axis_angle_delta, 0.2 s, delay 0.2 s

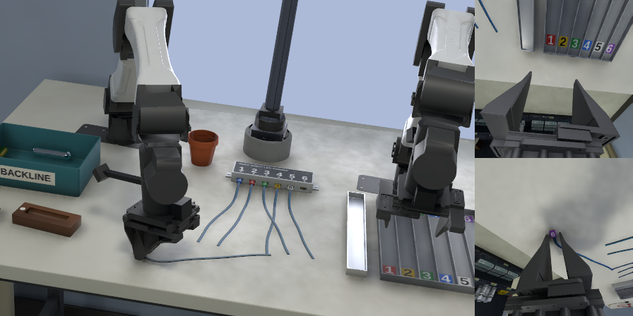R 462 -124 13, 3 12 -99, -95 31 1, 20. L 399 293 120, -2 0 -100, -1 100 1, 75. Camera 1498 188 750, -88 -15 -46, -21 97 10

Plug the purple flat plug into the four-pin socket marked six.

right position: 0.1 0.0 0.0; rotation: -0.09 -0.50 -0.86 0.4; gripper: 1.6
left position: 0.0 0.0 0.0
